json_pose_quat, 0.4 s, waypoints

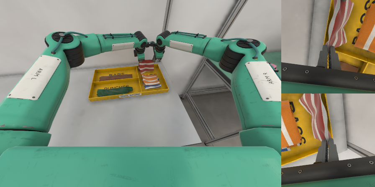R 825 -111 924, 39 14 -91, 90 13 41, 4. L 808 -1 927, 42 -3 -91, -90 -15 -41, 5. Base. Head 0 52. Camera 133 0 1360, 61 0 -79, 0 -100 0
{"right": {"position": [0.825, -0.111, 0.924], "rotation": [0.104, 0.632, 0.745, 0.185], "gripper": 0.004}, "left": {"position": [0.808, -0.001, 0.927], "rotation": [0.129, -0.738, 0.640, -0.170], "gripper": 0.005}, "base": [0.000, 0.000, 0.000], "head": [0.000, 0.906]}

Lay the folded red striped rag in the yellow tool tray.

{"right": {"position": [0.743, -0.141, 0.888], "rotation": [0.151, 0.619, 0.732, 0.240], "gripper": 0.000}, "left": {"position": [0.728, -0.030, 0.891], "rotation": [0.184, -0.721, 0.632, -0.216], "gripper": 0.006}, "head": [0.001, 0.906]}
